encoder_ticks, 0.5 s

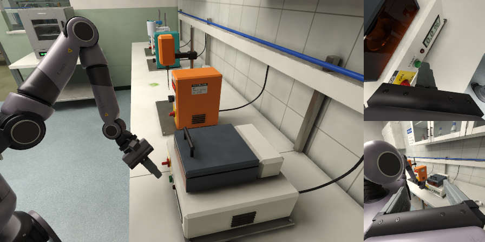R joints 65 33 -7 126 -64 70 -3, 282 -95 1357, -3 100 -7, 99 3 9, 94. L joints 9 130 -71 140 -40 -28 -73, 279 483 952, 68 12 -72, -34 -82 -46, 0. Torso joints 411. Camera 613 136 1466, -47 70 -54, 84 55 -1
2792,2421,1968,3477,1325,2849,2020,94,2153,3531,1238,3636,1598,1729,1212,0,411

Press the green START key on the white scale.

2791,2421,1968,3477,1325,2849,2019,94,2082,3435,1252,3627,1654,1606,1147,0,411
